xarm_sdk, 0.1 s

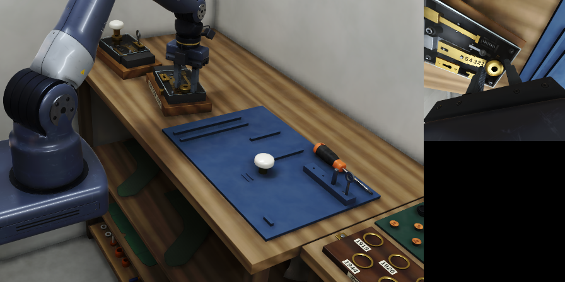R 513 238 72, -2 -1 -100, 56 -83 0, 41. Base. Camera -147 -972 755, 45 72 -53, 87 -50 7
arm.set_servo_cartesian([513.2, 237.7, 72.5, 180.0, 1.1, 33.8])
arm.set_gripper_position(315)
base.move(0.0, 0.0, 0.0)

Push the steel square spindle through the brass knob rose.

arm.set_servo_cartesian([513.2, 237.3, 80.6, 180.0, 1.0, 33.8])
arm.set_gripper_position(386)
base.move(-0.2, 0.1, 0.0)
